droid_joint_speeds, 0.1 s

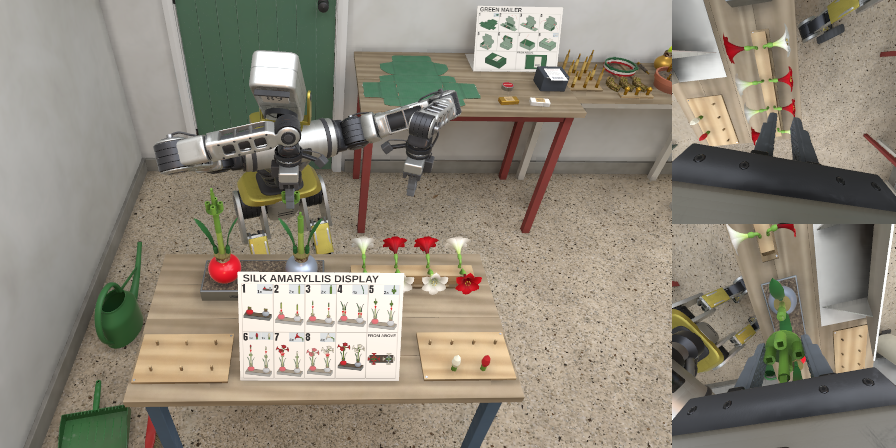R joints 129 27 -89 99 -52 102 4, 340 -70 355, 0 0 -100, 95 -30 0, 47. L joints 138 56 -108 103 120 -106 99, 376 272 330, 0 0 -100, -79 61 0, 20. Torso joints 285. Base. Camera 1375 -330 1254, -68 26 -68, 33 94 3

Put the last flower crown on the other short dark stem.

[0.04, -0.10, -0.08, -0.10, 0.01, -0.06, -0.04, 0.66, 0.00, 0.00, 0.00, 0.01, 0.00, 0.00, 0.00, 0.82, 0.002, 0.000, 0.000, 0.00]
